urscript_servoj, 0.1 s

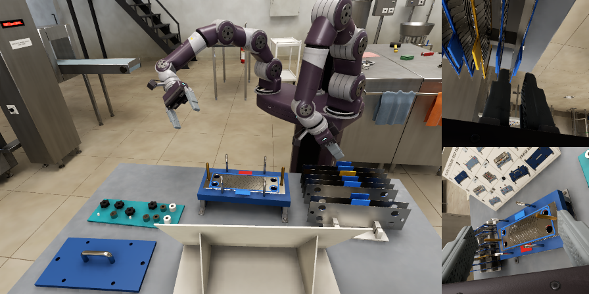R joints 11 34 27 60 -118 -72 -61, 595 -102 298, 21 81 -54, 46 -57 -68, 93. L joints -3 18 22 130 141 -46 -10, 227 281 155, -41 47 -78, -76 -65 1, 17. Torso joints 740. Base. Camera 1003 587 651, -54 -66 -52, -76 65 -4
servoj([0.1917, 0.5859, 0.4655, 1.0421, -2.0541, -1.2495, -1.0569]) # right
rq_move(1) # right
servoj([-0.0513, 0.3223, 0.3919, 2.2681, 2.4593, -0.7953, -0.1706]) # left
rq_move(210) # left
set_torso([0.740])
set_base([0.000, 0.000, 0.0000])

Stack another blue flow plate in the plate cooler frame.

servoj([0.1913, 0.5869, 0.4650, 1.0412, -2.0543, -1.2494, -1.0561]) # right
rq_move(0) # right
servoj([-0.0354, 0.3424, 0.4264, 2.2635, 2.4127, -0.7502, -0.1268]) # left
set_base([0.000, 0.000, -0.0003])
